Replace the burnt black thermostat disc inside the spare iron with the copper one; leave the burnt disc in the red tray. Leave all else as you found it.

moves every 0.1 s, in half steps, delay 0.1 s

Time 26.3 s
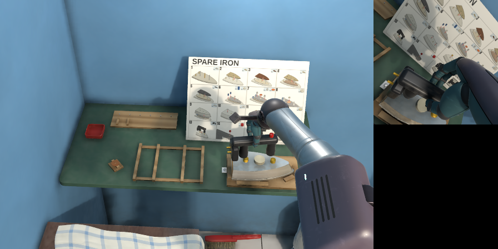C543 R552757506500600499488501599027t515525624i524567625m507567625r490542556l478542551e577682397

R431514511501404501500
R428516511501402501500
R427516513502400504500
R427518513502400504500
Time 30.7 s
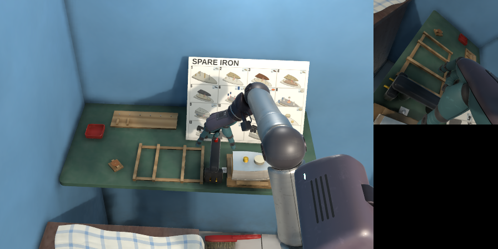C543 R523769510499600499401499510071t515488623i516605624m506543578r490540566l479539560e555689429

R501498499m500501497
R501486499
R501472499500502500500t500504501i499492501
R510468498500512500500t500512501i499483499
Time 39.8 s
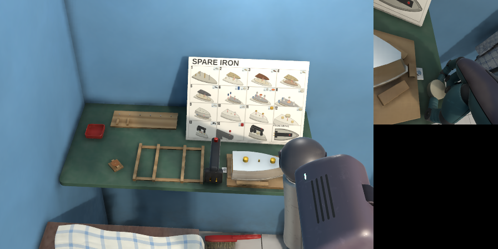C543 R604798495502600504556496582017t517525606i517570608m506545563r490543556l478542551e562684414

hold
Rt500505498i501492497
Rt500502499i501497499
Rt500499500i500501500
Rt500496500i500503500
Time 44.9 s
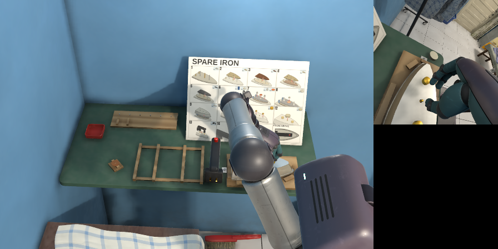C543 R562773504501600501595499469027t515526624i523567626m506567625r490540566l479539559e537694424

R434494514499558501500
R447494511499550501500
R458494508499538501500
R473496506500526503500
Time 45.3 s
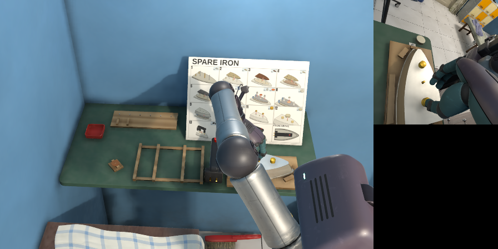C543 R551773506501600500581499441027t515525625i523567626m506568625r490540566l479539559e530702433

hold
hold
hold
R501498499500500500500
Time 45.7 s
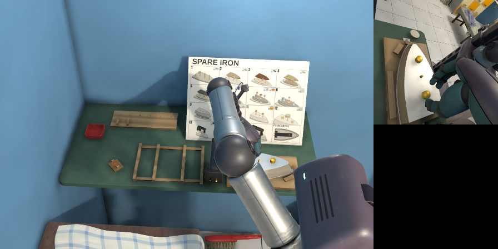C543 R548772507500600500576500435027t515525625i523567626m506568625r490540566l479539559e529704436

hold
R501502499
R501514499
R500528500
R500536500
R501536499
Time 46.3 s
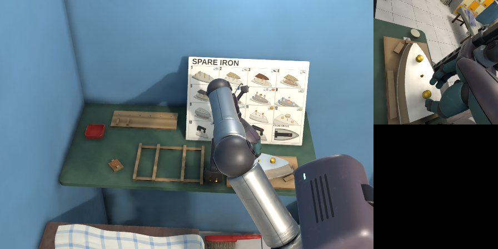C543 R548774507500600500576500435027t515525625i523567626m506568625r490540566l479539559e529705437

R501526499
hold
hold
Rt500506500i500494500m500495500
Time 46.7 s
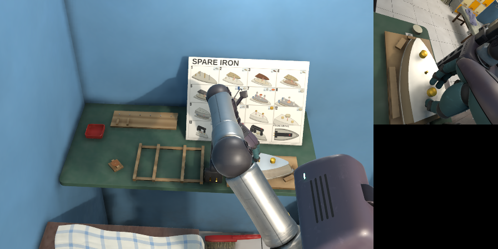C543 R548779507500600500576500435027t515525625i523567626m506568625r490540566l479539559e528706437

hold
Rt500506500i500494500
Rt500506500i500494500m500495500
Rt500505500i500494500m500495500
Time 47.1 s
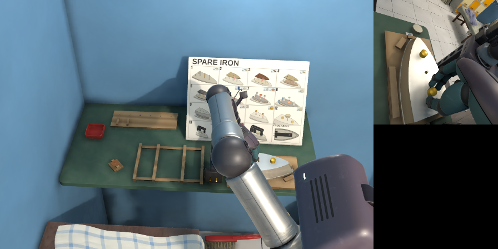C543 R548779507500600500576500435017t515531625i523562626m506563625r490540566l479539559e528706437

Rt500505499i500499499m500495500
Ri500496498m500499499
Rt501512496i499493497m500496497r500500498l500500499
Rt501515495i498490498m500494497r500500497l501500497
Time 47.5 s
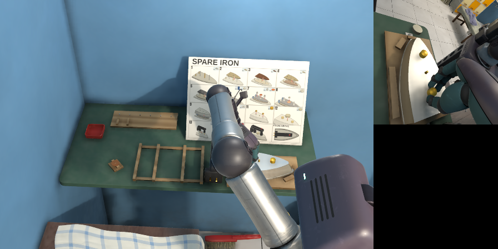C543 R548779507500600500576500435012t515534625i524560626m506561626r490540566l479539559e528706437

hold
Ri498491497r500500497
Rr500500497l500500498
Rt502514495l500500498
Rm499494497r500500497l500500498
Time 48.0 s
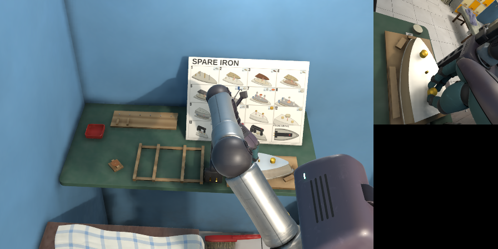C543 R548779507500600500576500435010t515535624i524559626m507560625r490540561l479539555e528706437

Rl500501498
Rt502515495m499493497r500501497l500501498
Rl500501498
Rt502516495i498491497l500501498
R503498497500498500500r499501499
R504498496500474500500t503517494l500501499
R503498494500434500500i498490497r500501499
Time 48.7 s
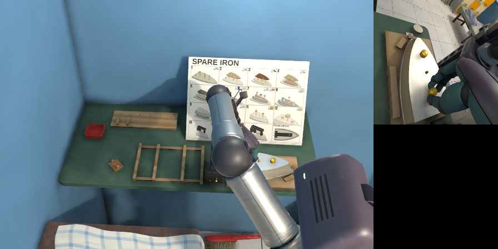C543 R548779507500600500576500435009t515535624i524559626m506560625r490541557l478541551e528706437

R501498496500396500500t503518493m500493497r500501499
R503498497500374500500t502520492i498490496r500502499
R501496499500364500500t500520493e566426406
R501496499501362499500t498519493i498489496
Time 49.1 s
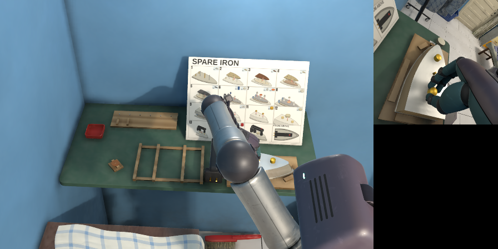C543 R548779506499600500600501493008t518535624i524558626m505558624r490543556l478542551e533696423

R501496499501360499500
R501496499501360499500
R501496499500360500500
R500496500500360500500
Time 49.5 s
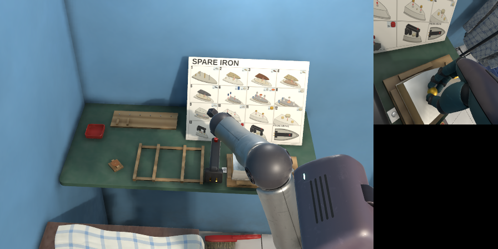C543 R548779506500600499582500557008t517535624i524558626m505558624r490543556l478542551e545688413

R500496500503372500500
R500496500503390500500
R500496500503410500500
R501496499501422501500
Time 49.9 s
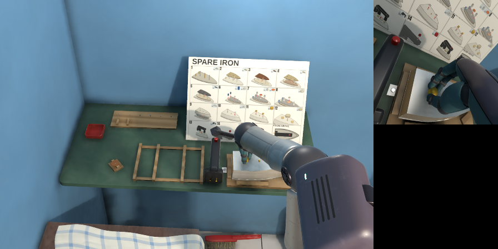C543 R548780506500600499521501598008t516535624i524558626m505559625r490543556l478542551e565682406

R501496499501428501500t499518493i498491496e541496496
R503496500501432501500t499513496i499493498m501495498
R501496501503436500500
R501496501503436500500e522502514
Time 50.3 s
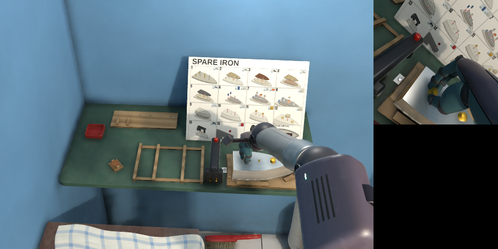C543 R549780506500600499487501599009t514535624i524558626m506560625r490543556l478542551e569682405

R501498501501434499500
R501498501500426500500e526504531
R501498501501418501500t501515495i498494497
R501498501501408501500t501516494i498493497m499494497
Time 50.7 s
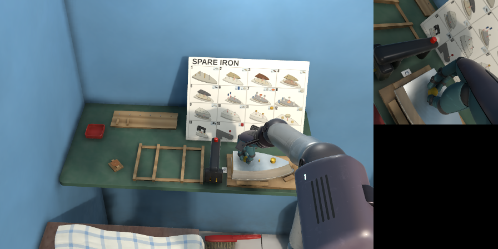C543 R549780506501600499451501587009t514535624i524557626m507560625r490543556l478542551e572682408

R500498500501392501500t501515495i498494498
R499496501501376501500t501516494i498493497
R499496501500366503500t502519493i498492497m500493497
R500496500500362503500t502520493i498491497
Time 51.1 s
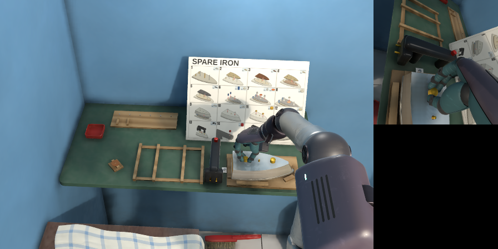C543 R548779506501600500410501544009t514534624i523557625m506559624r490543556l478542551e576684418

R500498500499360501500
R501498499499360501500t501521492
R500498497499360499500t500520492
R500498497499362499500
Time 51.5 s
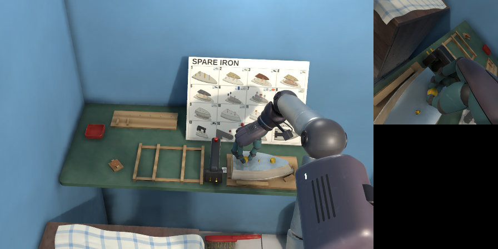C543 R549779506500600501405500469008t516534624i523557626m506558624r490543556l478542551e580690436

R500498497499362499500
R500498497499374499500t500514496i499494498m500496499
R498498496499410499500t500503499i500499499m500499499
R498498496498450496500t500498500i500502500m500502500
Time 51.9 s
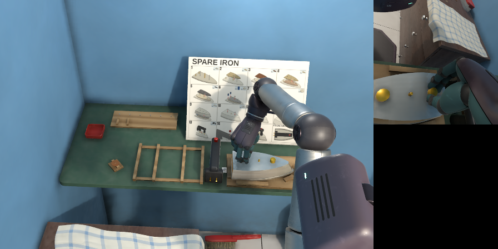C543 R549779507499600501450500413009t516534624i524557626m506559625r490543556l478542551e579699450

R498498496t500497500i500504500m500504500
Rt499495499i500509500m500507500r500499501l500500501
R500500497500498497500t499494500i500509500m500507501r500498503l501498503
Rt499494500i500506500r500499503l501498505
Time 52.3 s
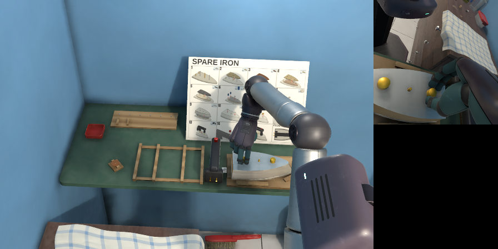C543 R548779506500600500463500407019t516529624i524563625m506564624r490543556l478542551e577701453

Rt499498500r500498506l500499503
Rr500500504l500500502
Rr500499503l500500502
R501498499500504500500r500500502
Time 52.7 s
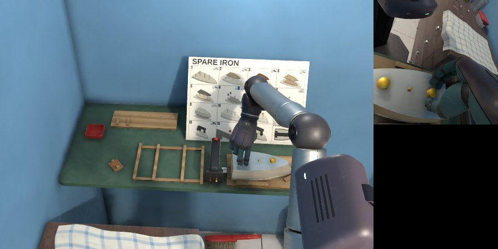C543 R548779506500600500463500407026t515526624i524567626m506567625r490541562l478540556e577701453

R501498499500518500500r500500502l500500502
R503496500500540500500r500500502
R503496500500578500500r500500502l500500502
R503496500501610501500
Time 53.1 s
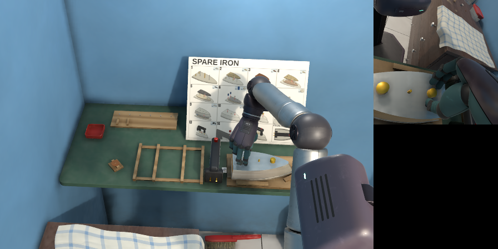C543 R548779506500600500452500412026t515526624i524567626m506567625r490541564l478540558e577700452

R501498499501634501500l501500501
R501498499501642501500
R501498499501646501500l501499501
R501498499501648501500
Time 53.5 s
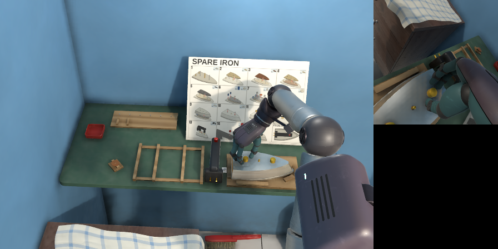C543 R548779506501600500406501466026t515526624i524567626m506567625r490541565l479540559e580693442

R501496499501648501500
R503498497501644501500
R503498497501636501500
R503498497501626501500
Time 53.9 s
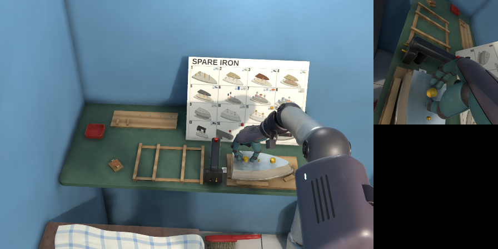C543 R549779506501600499415501553026t515526624i524567626m506567625r490541566l479539560e576684419

R501496499501610501500
R501496499503590500500
R499496499503574500500e479494457
R499498499503566500500
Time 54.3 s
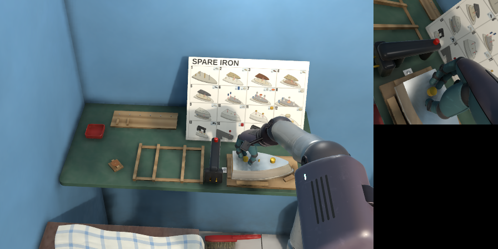C543 R549779506500600499456501590026t515526624i524567626m506567625r490541566l479539560e573682408

R497498500501564501500
R497498500501564501500e479500484
R499498501501564501500
R499496501501564501500
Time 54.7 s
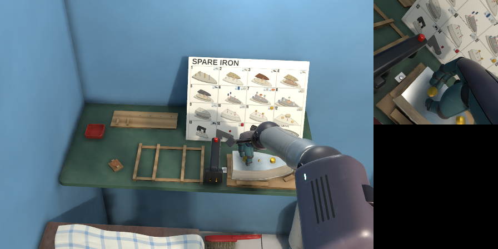C543 R549779506500600499490501599026t515526624i524567626m506567625r490541566l479539560e570682405

R500498500501564499500
R501498501501574499500
R501498501501592499500
R503498503501610499500
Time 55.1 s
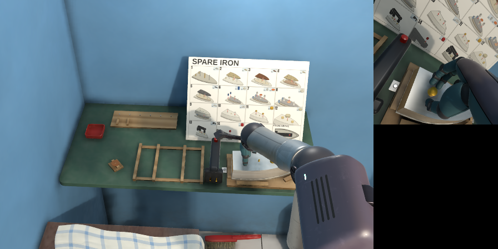C543 R548779506500600499523501597026t515526624i524567626m506567625r490541566l479539560e567682406

R503496503503626500500
R501498501501638499500e387534557
R500500500500644500500
R499500499500646500500
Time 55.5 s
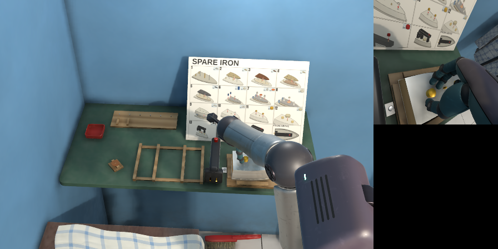C543 R549779507500600500580500560026t515526624i524567626m506567625r490541566l479539560e555685412

R500502497500648500500
R500502497500648500500t500504500i500495500m501495500
R500502497499648501500
R499502499497636503500t500504500i500494500m500495500
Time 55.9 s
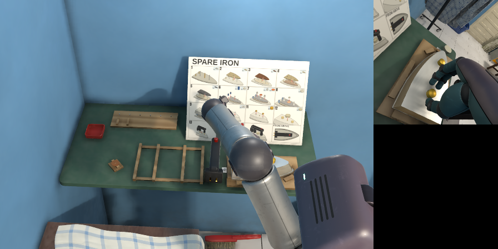C543 R549779506501600501598499482022t515528624i524565626m506565625r490541566l479539560e537695425

R500502500497594503500t500504500i500494500m500495500
Ri500494500m500495500
Rt500504500i500494500m500495500
R501500499499502501500t500501500i500498500m500499500
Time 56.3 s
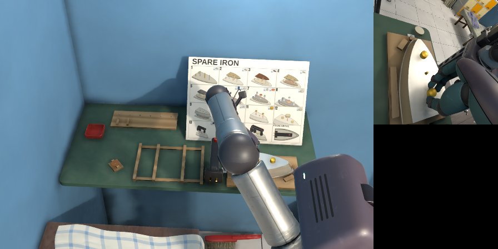C543 R549779506501600500577499436013t515531624i524559626m507559626r490541566l479539560e532703437

Rt501507498i499497498m500498498l500500499
R500500500499486501500t501512496i498495497m499495497r500500497l500500497
R501500499501446501500t501515495i498493497m499494497l501500497
R501498499501402501500t501513496r500500497
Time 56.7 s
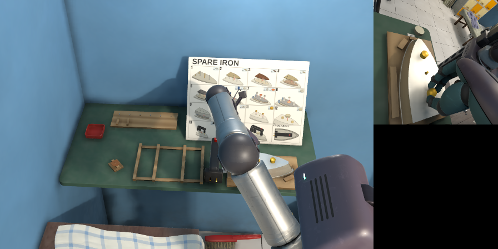C543 R548779507500600500579500439011t515533624i524558625m506559625r490541564l479539558e532703437

R501498496500370500500m500493497r500500497l501501497
R501498499500356500500i499492498m500494498
R501498499500352500500t500513496r500500497
R501498499501350499500m500495498r500500497l500500498
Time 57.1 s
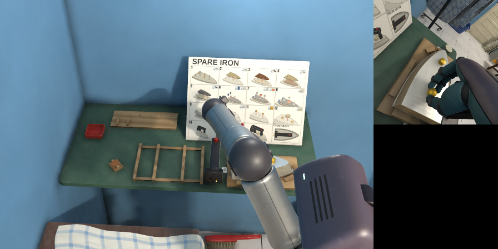C543 R549779506499600500600501503010t516533624i524558626m506557625r490541561l479540555e537695425

R500498497501350499500
R499498499501352499500t499513496r500501497l500500498
R500498497501362499500
R500500497501374501500
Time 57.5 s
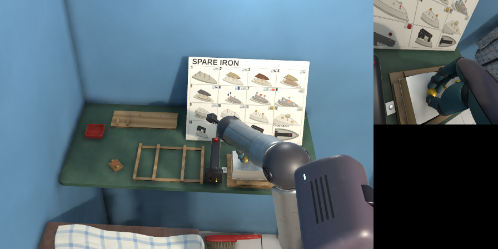C543 R549779507500600499566501575010t516533624i524558626m506558625r490541558l479540553e554685411

R500498497501390501500r499501499l500501499
R500498497503408500500
R501498499503422500500e543494490
R503498500503432500500
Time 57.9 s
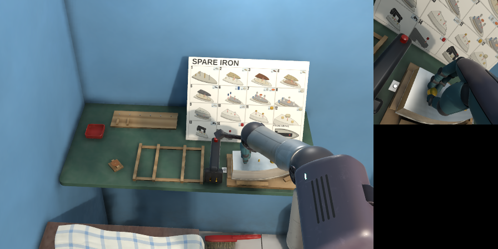C543 R548779506500600499511501599009t515534624i524558626m506559625r490542557l478541552e567682406

R503498500501436501500m500492497r500501499l500501499
R503498500501436501500e525500509
R503498500501434501500
R503498500501434501500
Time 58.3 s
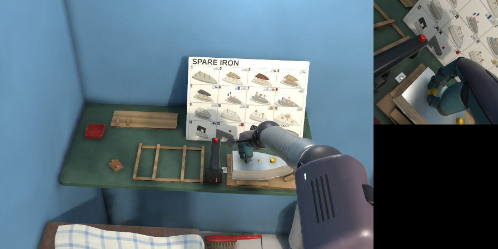C543 R548779506500600499475501597009t515534624i524558626m506559625r490543556l478542551e571682406

R503498500501432501500e523502528
R503498500501426501500
R503498500501410501500
R500498500501390501500
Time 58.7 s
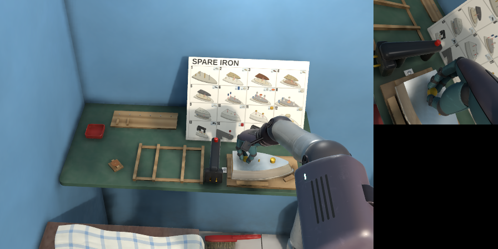C543 R548779506500600499440501580009t515534624i524558626m506559625r490543556l478542551e574682410

R500498500501372501500
R500498500501360501500
R501498499501354501500
R501498499499352501500
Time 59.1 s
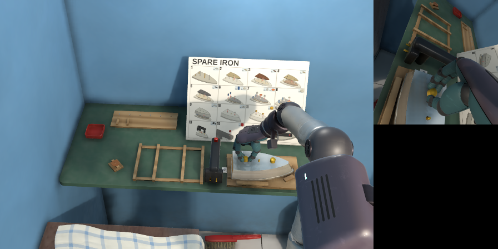C543 R548779506501600500403501523009t515533624i524557626m506558625r490543556l478542551e579685424

R501500499499350501500
R501500499499350499500
R501500499500350500500
R501500499499356499500t499510497i499495498m500496498
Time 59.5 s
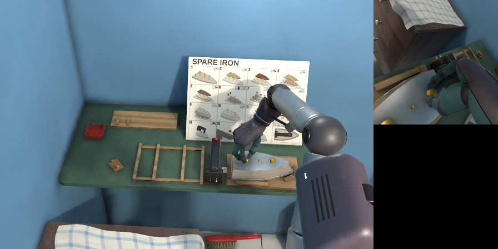C543 R548779506500600501418500443009t515533624i524557626m506558625r490543556l478542551e582694443

R501498499499392499500t500504499i499498499m500498499
R500498500500436497500t500499500i500501500m500501500
Rt500497500i500503500m500503500
R501500499t500495500i500505500m500505500
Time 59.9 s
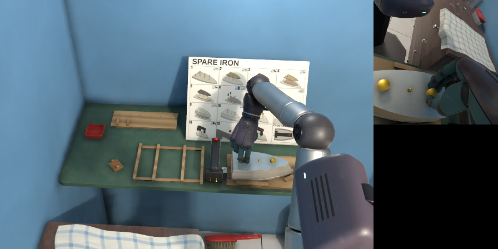C543 R548779507500600500463500407013t516531624i524559626m506559625r490543556l478542551e579701453

Rt499492500i500510500m500510500r500499502l500499501
Rt499496500m500507500r500498506l501498505
Ri500505500r500499504l500498504
Rt500501500r500499507l501498504
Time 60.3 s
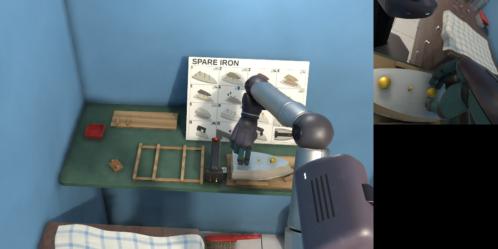C543 R549779507500600500463500407028t515525624i524568626m506567625r490541559l478540553e579701454

R501498499500506500500l500499504
R501498499500520500500i500499500r500499505l501500504
R501498499500548500500r500500502
R501498499500586500500r500500501
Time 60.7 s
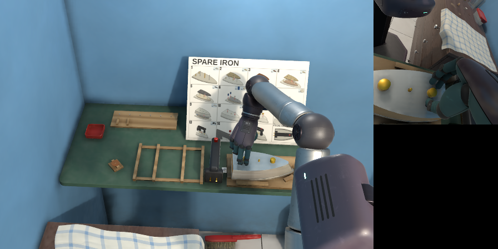C543 R549779507500600500458500409027t515526624i524568626m506568625r490540565l479539558e579701453

R500498497500616500500l500500501
R500498497501636501500
R501498499501644501500
R501498499501646501500
